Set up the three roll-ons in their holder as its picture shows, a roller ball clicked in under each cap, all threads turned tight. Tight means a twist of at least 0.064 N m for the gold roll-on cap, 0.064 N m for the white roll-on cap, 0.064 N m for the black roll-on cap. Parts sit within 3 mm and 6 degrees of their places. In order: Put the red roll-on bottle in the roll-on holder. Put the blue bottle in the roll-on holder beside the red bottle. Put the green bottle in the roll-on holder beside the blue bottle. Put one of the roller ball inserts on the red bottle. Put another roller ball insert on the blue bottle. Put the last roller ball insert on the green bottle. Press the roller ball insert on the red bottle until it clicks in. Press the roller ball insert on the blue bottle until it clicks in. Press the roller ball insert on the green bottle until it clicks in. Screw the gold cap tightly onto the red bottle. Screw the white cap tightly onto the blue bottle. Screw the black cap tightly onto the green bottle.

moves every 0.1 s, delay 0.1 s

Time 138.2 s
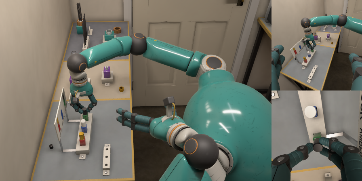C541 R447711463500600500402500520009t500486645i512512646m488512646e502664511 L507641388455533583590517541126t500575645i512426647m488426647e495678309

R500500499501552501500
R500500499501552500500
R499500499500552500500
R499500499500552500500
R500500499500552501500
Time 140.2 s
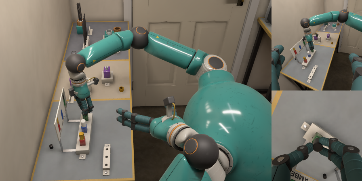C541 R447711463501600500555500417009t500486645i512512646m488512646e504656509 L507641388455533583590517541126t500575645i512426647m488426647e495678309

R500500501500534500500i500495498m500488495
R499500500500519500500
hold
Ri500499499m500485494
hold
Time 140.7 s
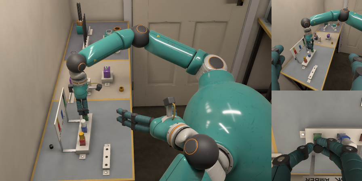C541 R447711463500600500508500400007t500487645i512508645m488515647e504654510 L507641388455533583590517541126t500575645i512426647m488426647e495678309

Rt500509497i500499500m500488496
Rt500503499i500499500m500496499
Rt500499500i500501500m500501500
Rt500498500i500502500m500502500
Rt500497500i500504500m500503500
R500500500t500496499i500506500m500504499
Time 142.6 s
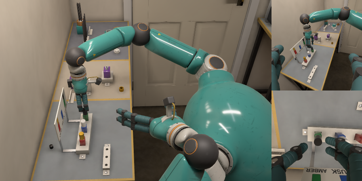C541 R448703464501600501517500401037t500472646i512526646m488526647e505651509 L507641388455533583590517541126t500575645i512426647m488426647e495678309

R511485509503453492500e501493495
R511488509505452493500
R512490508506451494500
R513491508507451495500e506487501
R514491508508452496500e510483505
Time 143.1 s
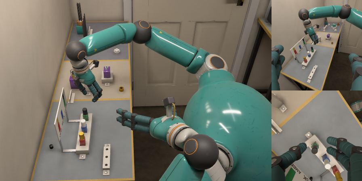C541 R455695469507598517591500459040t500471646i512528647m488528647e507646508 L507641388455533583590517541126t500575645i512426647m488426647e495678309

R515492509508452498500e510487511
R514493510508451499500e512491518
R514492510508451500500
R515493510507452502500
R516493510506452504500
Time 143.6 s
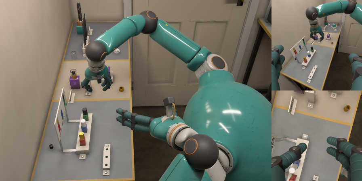C541 R462691474487595530592500540040t500471646i512528646m488528647e512641515 L507641388455533583590517541126t500575645i512426647m488426647e495678309

R515494511505452505500
R515495511505452505500
R516495512504452506500
R516496513502451507500
R516498514500451507500
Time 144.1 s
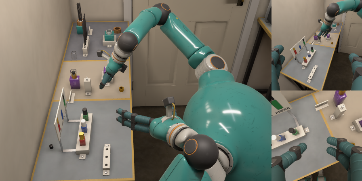C541 R470688480455589511524500597040t500471646i512528646m488528647e527643537 L507641388456533583590517541126t500575645i512426647m488426647e495678309

R515501513499452507500
R513504512498456507500
R510506511497460506500
R508511509496466505500e533512514
R505518506497472504500e523508509
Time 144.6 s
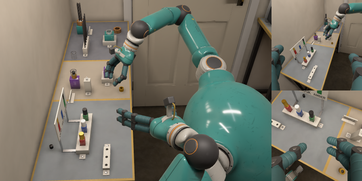C541 R477690486453581465441501580040t500471646i512528646m488528647e557655558 L507641388455533583590517541126t500575645i512426647m488426647e495678309

R503517504498481503500e512507505
R501508502499491501500e504504502
Re501502501
R500500500500500500500
hold
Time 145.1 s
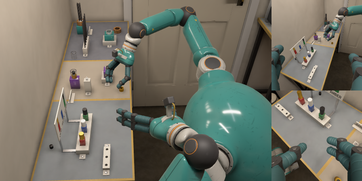C541 R478695487458579455427500569040t500471646i512528646m488528647e560657559 L507641388455533583590517541126t500575645i512426647m488426647e495678309

hold
hold
hold
hold
hold
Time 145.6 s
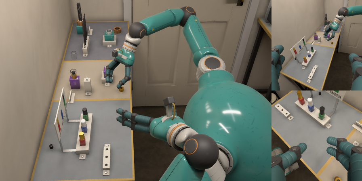C541 R478695487458579455427500569040t500471646i512528646m488528647e560657559 L507641388455533583590517541126t500575645i512426647m488426647e495678309

hold
hold
hold
hold
hold
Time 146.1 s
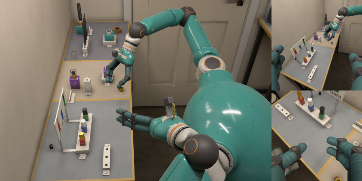C541 R478695487458579455427500569040t500471646i512528646m488528647e560657559 L507641388455533583590517541126t500575645i512426647m488426647e495678309

done
